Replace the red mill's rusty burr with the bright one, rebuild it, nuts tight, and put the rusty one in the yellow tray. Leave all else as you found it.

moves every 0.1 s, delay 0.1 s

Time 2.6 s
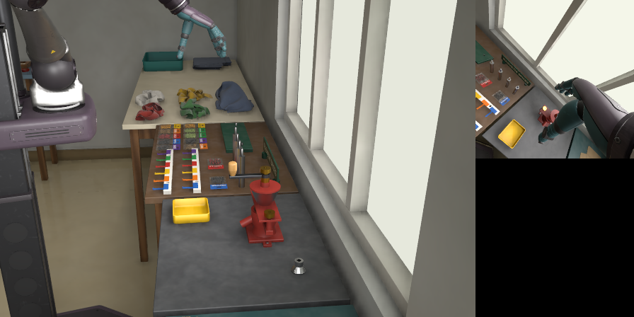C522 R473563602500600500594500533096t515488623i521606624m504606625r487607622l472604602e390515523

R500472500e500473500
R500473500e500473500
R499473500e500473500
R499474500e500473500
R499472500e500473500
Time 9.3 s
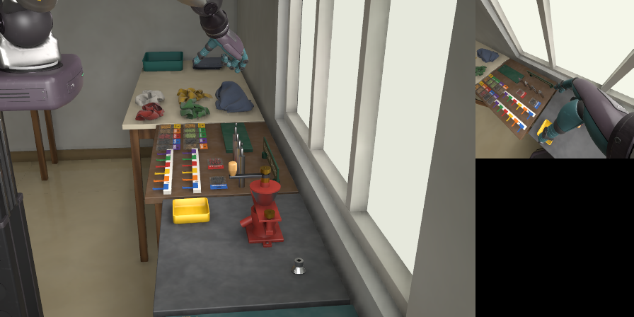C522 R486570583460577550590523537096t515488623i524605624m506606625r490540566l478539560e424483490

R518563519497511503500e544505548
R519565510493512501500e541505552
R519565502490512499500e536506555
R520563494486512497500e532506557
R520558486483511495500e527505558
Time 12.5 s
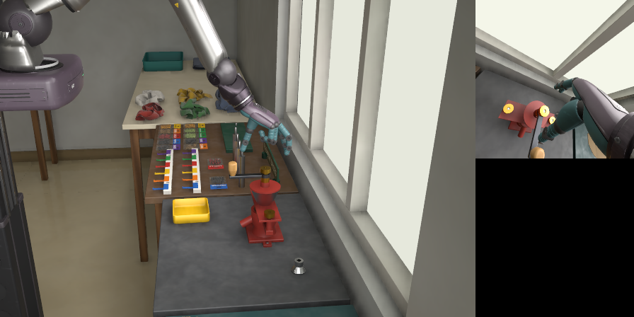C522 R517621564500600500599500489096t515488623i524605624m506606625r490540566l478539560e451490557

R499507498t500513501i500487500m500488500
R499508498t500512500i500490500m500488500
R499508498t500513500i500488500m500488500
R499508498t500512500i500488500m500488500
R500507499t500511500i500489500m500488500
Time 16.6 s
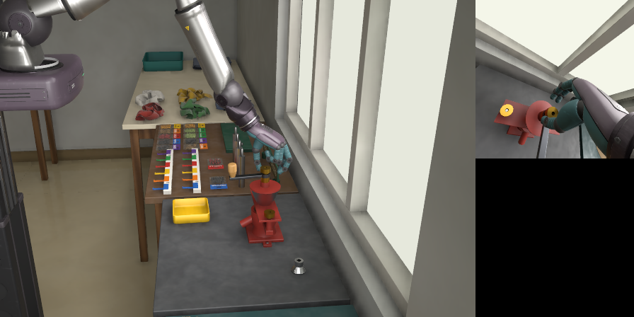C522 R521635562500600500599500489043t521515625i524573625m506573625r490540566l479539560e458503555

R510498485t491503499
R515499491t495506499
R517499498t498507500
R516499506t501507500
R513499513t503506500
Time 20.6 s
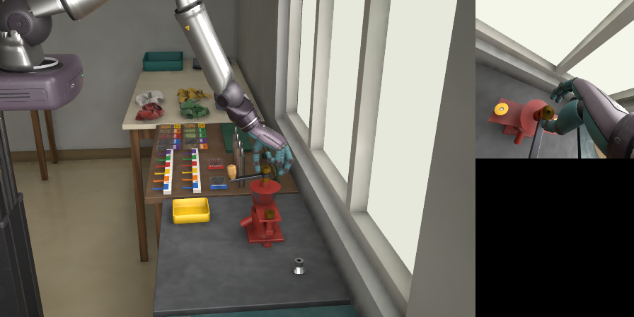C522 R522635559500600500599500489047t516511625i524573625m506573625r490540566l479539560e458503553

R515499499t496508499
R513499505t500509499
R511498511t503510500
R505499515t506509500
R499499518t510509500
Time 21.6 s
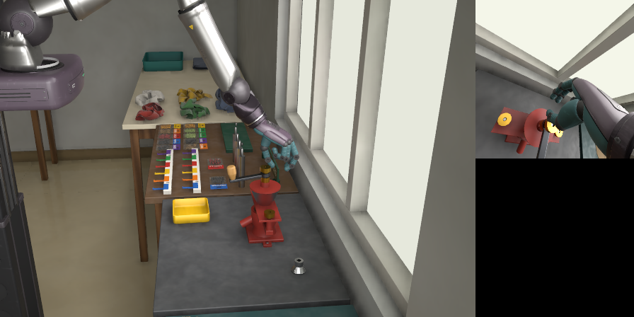C522 R526634565500600500599500490026t520532622i524573625m506573625r490540566l479539560e457504560

R486502487t498484503e502497482
R492500483t495488501e502499482
R498499482t493492501e502499484
R504499483t492497500e503503488
R509499486t491502500e503504493
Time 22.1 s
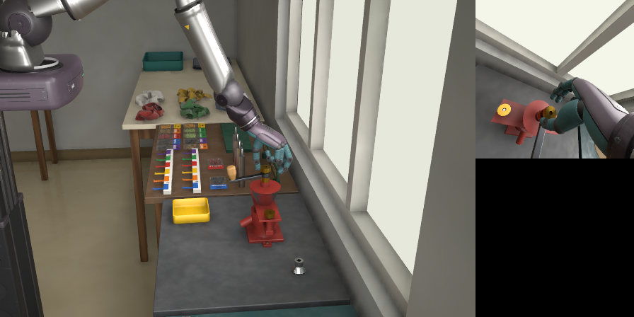C522 R522634561500600500599500489047t522511625i524573625m506573625r490540566l479539560e457503555

R513500492t492506499e502505500
R515499498t493510499e502507507
R515499505t496513499e501508514
R512498511t501514499e499506519
R506498516t505514499e498504521
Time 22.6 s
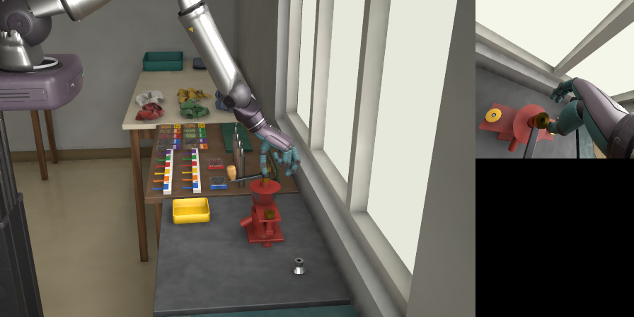C522 R527635559500600500599500490044t506514624i524573625m506573625r490540566l479539560e458504554

R499499518t509511500e497502521
R491500518t511505500e497499516
R485500514t511499501e497497510
R481501507t510493502e498496501
R480502499t506489503e499495494
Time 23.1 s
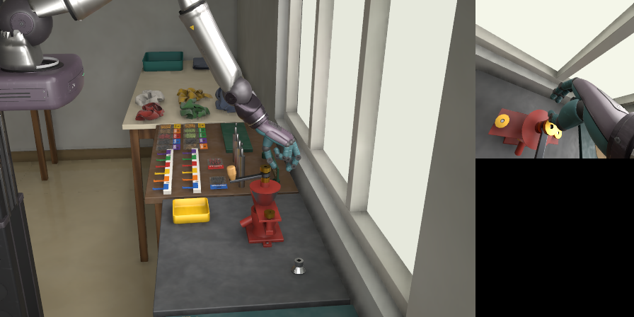C522 R527634565500600500599500490025t516533622i524573625m506573625r490540566l479539560e457504560

R483502492t502486503e501497487
R486502487t497484503e502497483
R492501483t494485502e503499482
R497500482t492489501e503500483
R504500483t490495500e503503487
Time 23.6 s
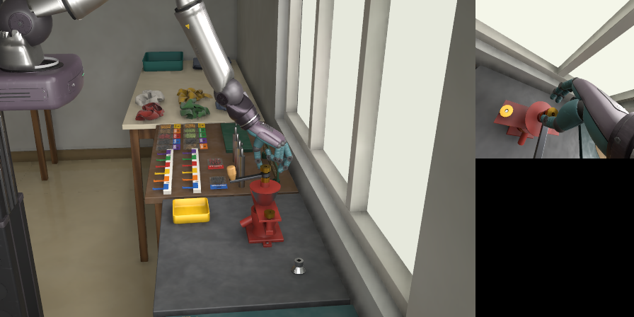C522 R522634562500600500599500489043t524515625i524573625m506573625r490540566l479539560e457502556

R509500486t489501499e503505492
R513499491t490506499e502506500
R515499497t493509499e502507507
R514499505t498512499e501507514
R511499511t502511500e500507519
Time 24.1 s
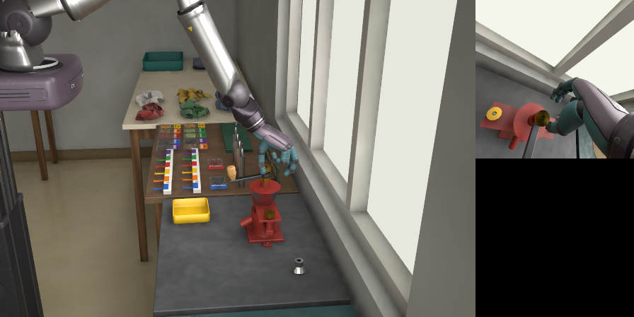C522 R526634558500600500599500489046t508512624i524573625m506573625r490540566l479539560e458504553

R505499516t506510500e498504521
R498499517t508507500e497502520
R491499517t511504501e496498515
R485500514t511498501e497497509
R481501507t510492502
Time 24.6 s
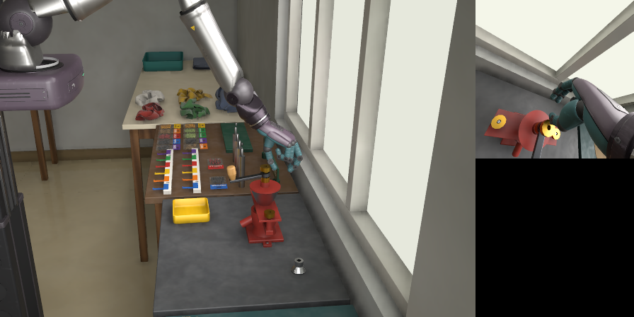C522 R528633563500600500599500490026t511532622i524573625m506573625r490540566l479539560e457505560

R480502500t507488502
R483502492t502485502
R488501487t497488502
R493500483t495492501
R498500483t493497500
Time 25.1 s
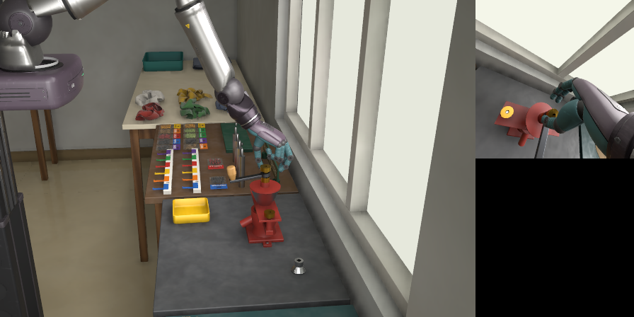C522 R522634563500600500599500489042t522516625i524573625m506573625r490540566l479539560e457502558

R504500484t493501500
R509500488t495505500
R513500493t497507500
R515499499t500509499
R513499506t502509499
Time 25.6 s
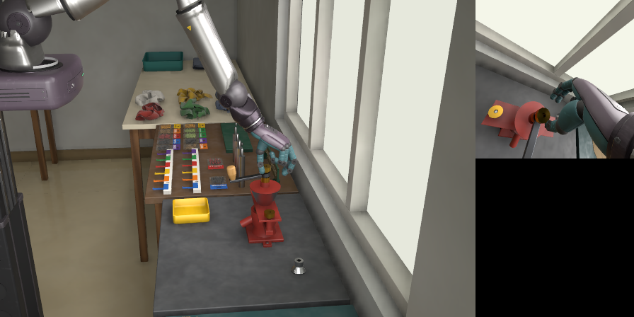C522 R525634558500600500599500489043t511515625i524573625m506573625r490540566l479539560e458503553

R510499512t504507499
R503499516t505504500
R497500518t506501501
R490500515t506496501
R485501511t505493501
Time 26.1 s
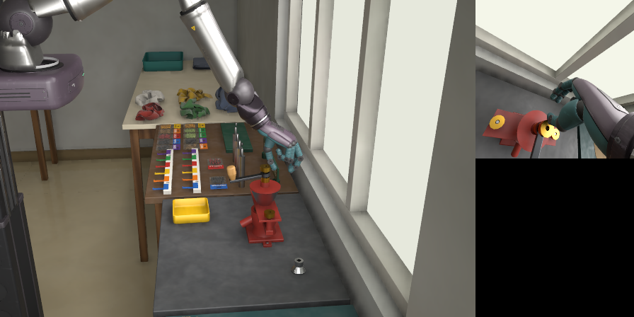C522 R529634563500600500599500490029t514529623i524573625m506573625r490540566l479539560e458505559

R482501504t502490501
R480502498t499489502
R478501492t496490501
R477500489t495494501
R482499490t494498500
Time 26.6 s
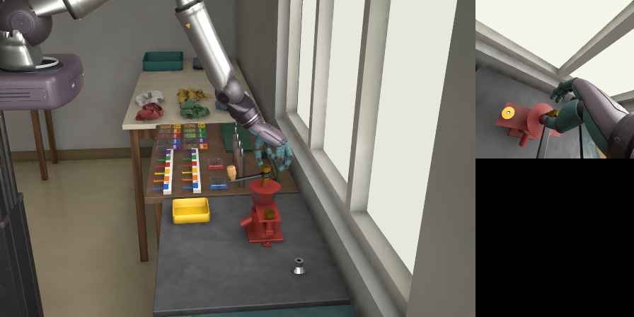C522 R521634564500600500599500489041t519517625i524573625m506573625r490540566l479539560e457503559

Rt496501500
Rt499504500
hold
hold
hold
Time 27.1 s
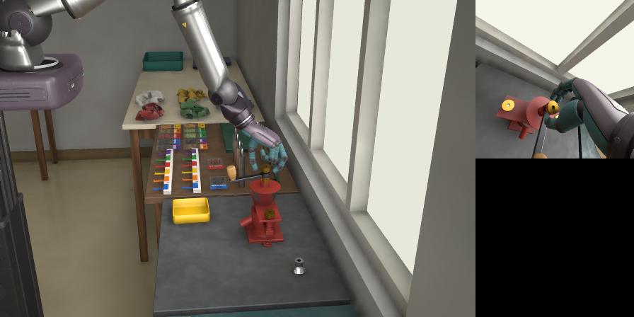C522 R518634562500600500599500489039t515519625i524573625m506573625r490540566l479539560e457501555

R499499499500507500500t500507499i500495500m500495500
R499499499499512500500
R499499501499512499500i500495500m500495500
Rt500504500i500495500m500495500
Ri500495500m500495500
Rt500498500i500495500m500495500
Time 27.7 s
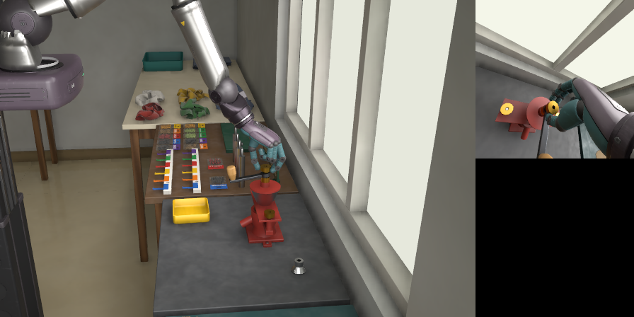C522 R518634563500600499598499478027t515525624i524567625m506567625r490540566l479539560e455501564

Rt500502499i500499499m500499499
Rt501508498i500498499m500498498r500500499l500500499
Rt501513497i499497499m500497498r500500497l501500497
R498499498501499500500t501513497i499495499m500495498
R499499498501492500500t501511498r500500497
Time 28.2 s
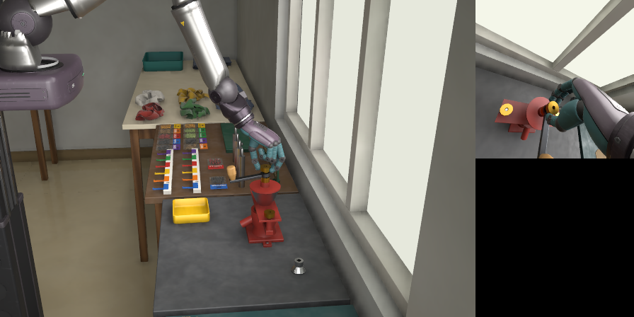C522 R518634563501600499597499478024t515526624i524565625m506566625r490540565l479539559e455501565

R499499498500484500500r500500497l501500497
R499499499500477500500
R499498499500475500500r500500497
R499498499500474500500r500500497l500500498
R500497499500474500500
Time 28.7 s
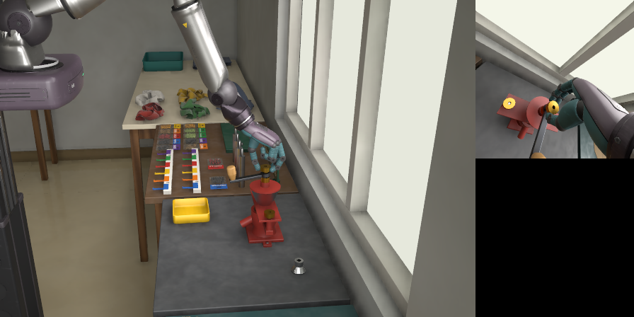C522 R518634563500600499600500499023t516527624i524566625m506566625r490540561l479539555e457501550

R499495499501474500500
R499492499501475500500t500510497r500501498l500501498
R499484498501482500500
R499477499
R493471499r499501499l500501499
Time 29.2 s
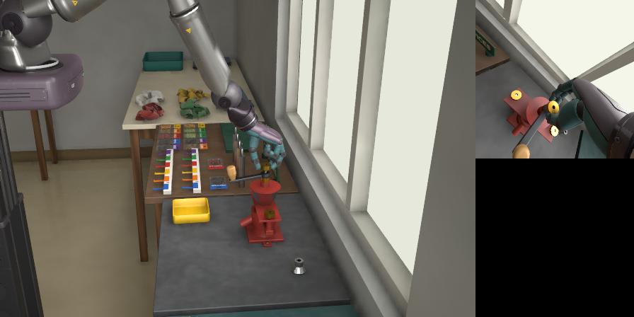C522 R518632562500600499594500533023t515527624i524565625m506566625r490540557l479540552e457502529

R483471499500500500500
R466476498500503500500
R450482496500507500500t500510498r500502499l500501500e483471501
R438492495500510500500e486476502
R432501494500512500500e491485503
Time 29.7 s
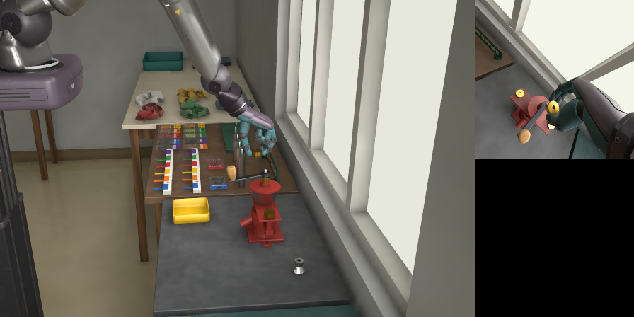C522 R509622562500600500594500533023t515527624i524565625m506566625r490542556l478541551e451491527

R432512494500513500500
R434521495500514500500
R439532495500515500500
R445541496499516500500
R455552497499515500500
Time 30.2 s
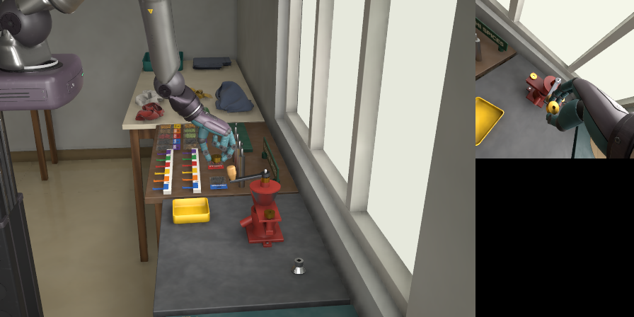C522 R482627559501600500599499515023t514527624i524565625m506566625r490543556l478542551e451491529

R465559498499514500500
R476564498500513500500e525578505
R485566499500511500500e519577505
R492566499500509500500e513573505
R496563499e507568505
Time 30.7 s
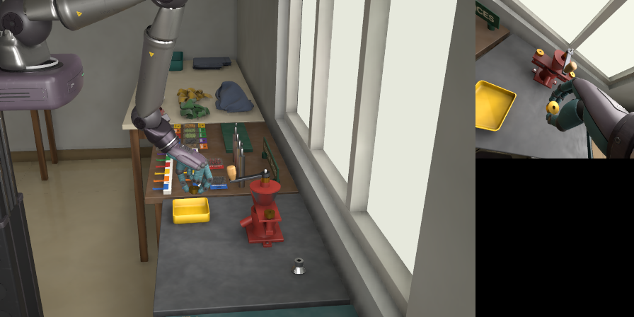C522 R469651558501600499600499494023t514527624i524565625m506566625r490543556l478542551e463519531

R498556500
R498549500500501499500
R499537500
R499527499
R500518499500500500500
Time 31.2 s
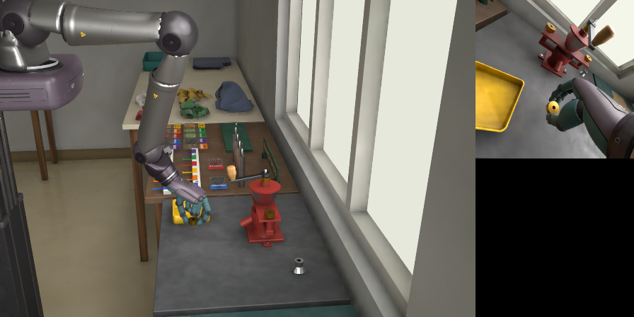C522 R468674558501600499599499490023t514527624i524565625m506566625r490543556l478542551e464542534

R499513499
hold
Rt502511498m500495499
hold
hold
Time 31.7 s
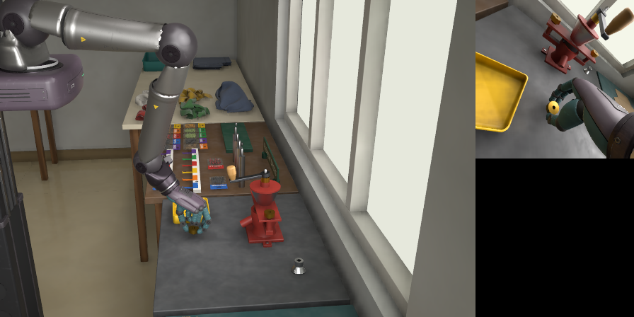C522 R468680558501600499599499490023t515527624i524565625m506566625r490543556l478542551e464548534

hold
R499504500t501507498i499496499m500496499
R499507501
R499509502
R499508502t500506499i500497499m500497499
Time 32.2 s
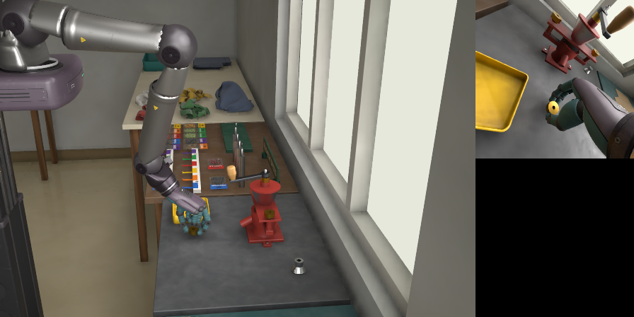C522 R468681558501600499599499489024t515527624i523565625m507566626r490543556l478542551e463549535

R499506501t500502500i500499500m500499500
Rt500499500i500501500m500501500
Rt500497500i500504500m500504500
Rt500495500i500505500m500506500
Rt500494500i500507500m500507500r500498504l501498502
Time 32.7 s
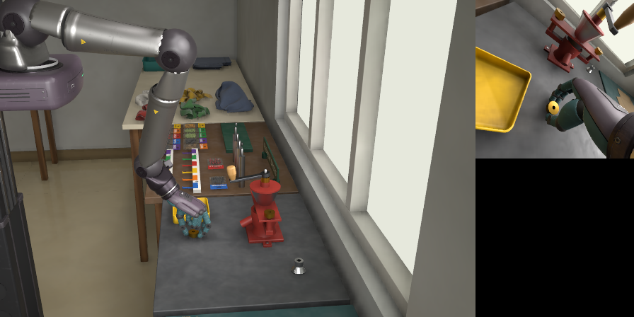C522 R468683559501600499599499490027t515525624i524567625m507567626r490543556l478542551e463551535

Rt500494500r500499504l500499503
Rr500498507l501498506
Rt500497500
R499494500m500500499r500500504l500499502
R499485500r500500502l500500502
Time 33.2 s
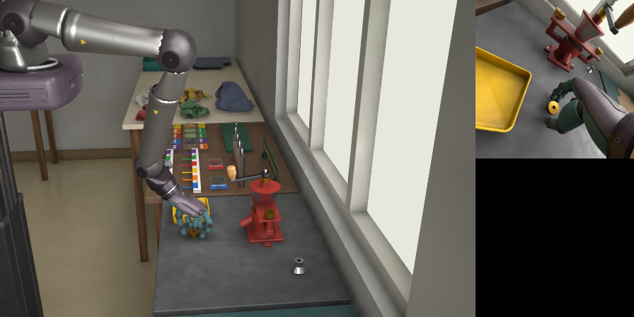C522 R468683559501600499599499490040t515519624i524574625m507574626r490540563l479539556e463551535

R499471499t500505500i500498500m500497500r500500502l500500502
R499457499t501511498i500495499m500495499r500499500l501500501e503462492
R498445499500498499500t500503500i500498500m500499500r500500501l501500502
R497436499499496497500i500501500r500500501
R499432499499494496500l500500501
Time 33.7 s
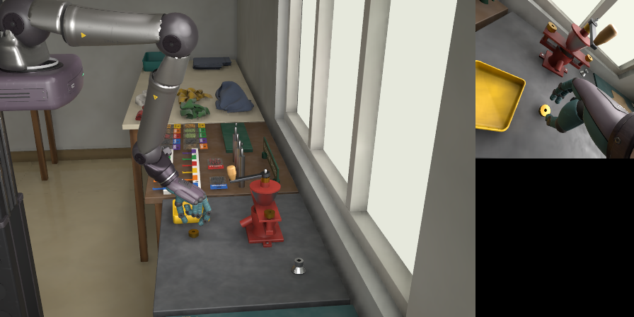C522 R468671559501600499599499490030t516525623i524570625m507570625r490540565l479539558e464540533

R503430499499493495500i500501500
R511431500499492494500
R521434500499492494500e483432495
R532439501499492494500
R542446501499492494500
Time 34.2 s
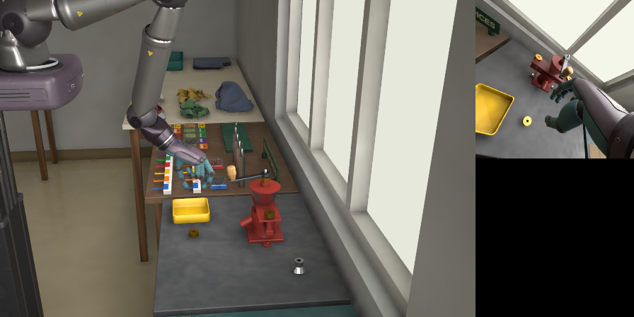C522 R471643559509600498600491500035t515522624i524572625m507572625r490540566l479539560e461513532

R548457502499493495500
R552471502499494496500
R545488502500496497500
R531506501
R516517500
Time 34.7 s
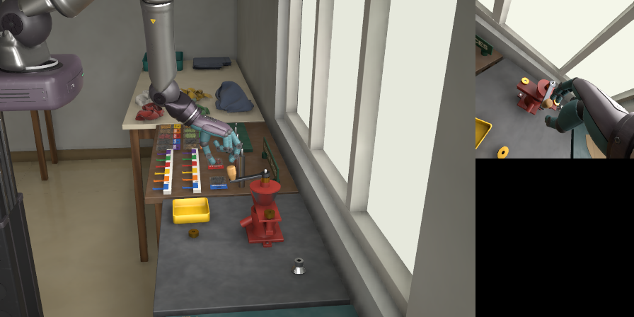C522 R490627560515599498598485509035t515522624i524572625m507572625r490540566l479539560e454495532

R505522500
R501520499t500505500i500495500m500496500
R499516499
R499511499t500505500i500495500m500495500
Rt500504500i500495500m500495500
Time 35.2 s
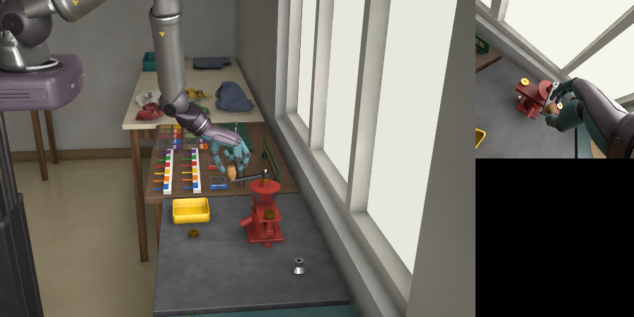C522 R495634560516599498598484510029t515525624i524569625m507569625r490540566l479539560e458503532

Rt500504500i500495500m500496500
Rt500504500i500495500m500495500
Rt500501500i500495500m500495500
Rt500499500i500499500m500495500
Rt500501500i500499500m499500500
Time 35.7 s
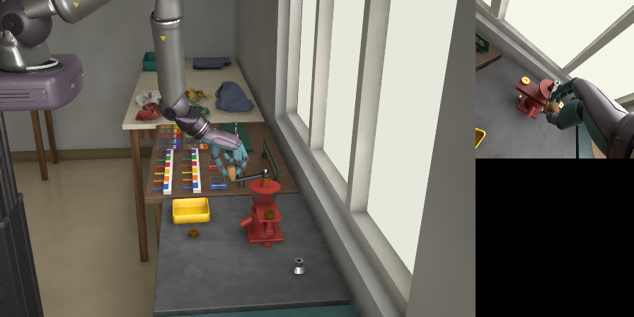C522 R495636560516599498598484510019t515529625i524563626m507563625r490540566l479539560e458504532

Rt501508498i499497499m499499499r500500499l500500499
R499499500500500501500t501515496i499494498m500496498r500500497l500500497
R501494499500500506500t501517495i499491497m500493497l501500497
R504489499501501511500r500500497
R505485498502501514500r500500497l501501498
R505483499502501513500l500500498
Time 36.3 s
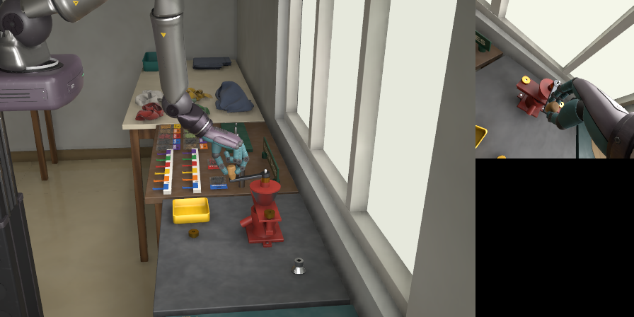C522 R495635560511599498599489510016t515530624i524562625m506561625r490540563l479539557e457501533

R503479499501500509500r500500497l500500498
R501475501501500505500i498491497r500500497l500500498
R499474504
R498479511r500501497l500501498e490482510
R496491525
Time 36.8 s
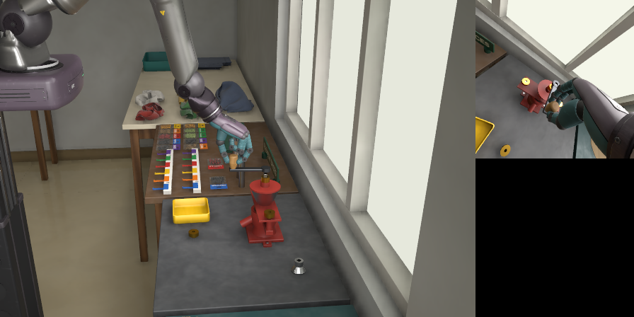C522 R496626560498600500600502509016t515531624i524562625m506561625r490540559l479540554e452490535

R495505539
R494521549r499501499l500501499
R494533553500500499500
R493542551
R493548546500500498500t502515495r500502499
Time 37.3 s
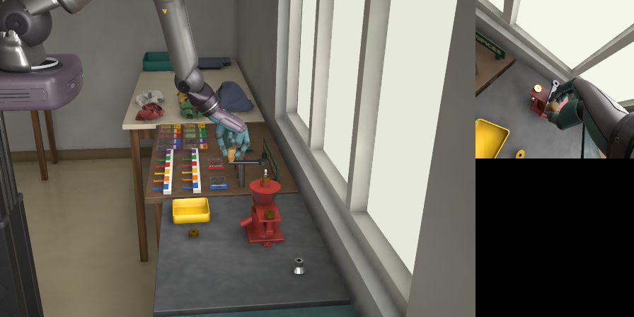C522 R494629576498600500600502509016t515531624i524562625m506561625r490542556l478541552e453493549

R494554539e518557531
R495559532
R496561522
R497559513500500499500
R498554505
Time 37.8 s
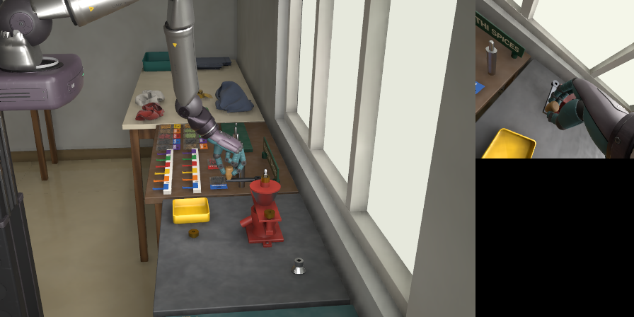C522 R492652592499600500600501509016t515531624i524562625m506561625r490543556l478541551e460516562

R498546501
R499536499
R499526499
R499518499t503514496m500493497
R499513499
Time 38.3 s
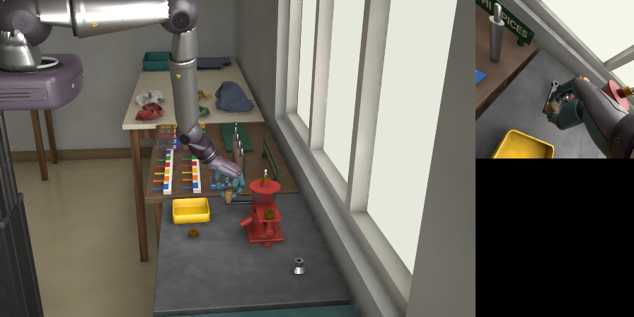C522 R492671594500600500600500509016t515531624i524562625m506561625r490543556l478541551e462534565

hold
R499503499
hold
hold
hold
